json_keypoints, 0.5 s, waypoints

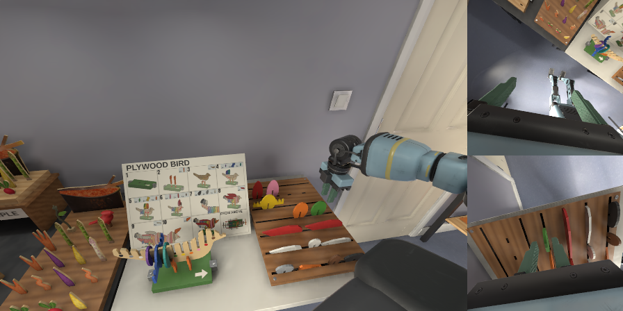R 423 -594 101, 0 0 -100, -94 33 0, 28. L 344 304 460, 0 0 -100, 0 -100 0, 110. Base. Head -28 32. Camera 143 -43 600, 74 -40 -53, -48 -88 0
{"right": {"points": [422.9, -594.5, 221.4, 445.1, -602.3, 101.3, 400.2, -586.4, 101.4]}, "left": {"points": [343.7, 304.2, 580.3, 344.2, 239.2, 460.3, 344.0, 369.2, 460.3]}, "base": [0.0, 0.0, 0.000], "head": [-0.497, 0.561]}

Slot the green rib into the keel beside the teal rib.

{"right": {"points": [424.3, -592.6, 181.1, 446.7, -600.8, 61.1, 401.8, -584.9, 61.1]}, "left": {"points": [343.7, 304.0, 580.2, 344.2, 239.0, 460.2, 343.9, 369.0, 460.3]}, "base": [-0.1, -0.2, 0.000]}
